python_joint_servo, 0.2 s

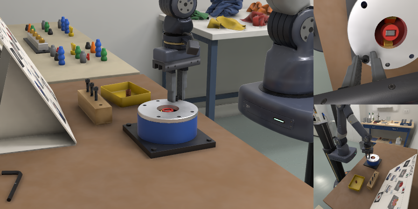R joints 6 26 110 0 44 -104, 402 -35 948, 0 0 -100, 99 14 0, 19. Torso joints 538. Base. Camera 1043 947 1329, -48 -81 -33, -86 51 0
arm.servo_j([0.100, 0.450, 1.921, -0.003, 0.773, -1.811])
arm.gripper.move(0.019)
torso.move(0.538)
base.move(0.000, 0.000, 0.000)

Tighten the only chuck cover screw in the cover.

arm.servo_j([0.098, 0.452, 1.921, -0.006, 0.771, -2.278])
